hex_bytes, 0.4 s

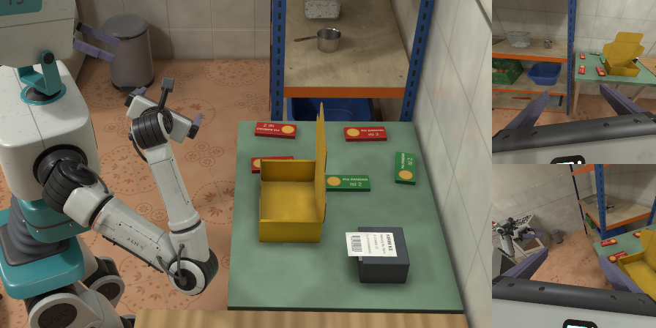R -187 872 1210, 2 43 90, 88 41 -22, 128. L -408 991 1665, 89 46 -3, 7 -20 -98, 128. Base. Camera 2083, -1 66 76, 100 1 0

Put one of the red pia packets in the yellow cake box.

8027FD7FB80080080000080680180A800800800000D5778C5BA
